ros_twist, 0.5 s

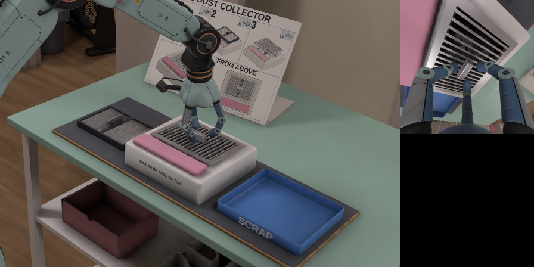R 531 -172 904, 12 0 -99, 99 0 12, 40, tips 0 -28 146, 24 14 147, -24 14 147. Base. Camera -545 -1011 1701, 68 53 -51, 65 -76 7

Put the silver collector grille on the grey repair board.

twist: {linear: {x: 0.001, y: 0.002, z: -0.010}, angular: {x: 0.01, y: 0.31, z: -0.02}}
gripper: {position: 0.040}
thumb: {thumb_x: 0.000, thumb_y: 0.000, thumb_z: 0.000}
index: {index_x: 0.000, index_y: 0.000, index_z: 0.000}
middle: {middle_x: 0.000, middle_y: 0.000, middle_z: 0.000}
cmd_vel: {linear: {x: 0.000, y: 0.000}, angular: {z: 0.000}}
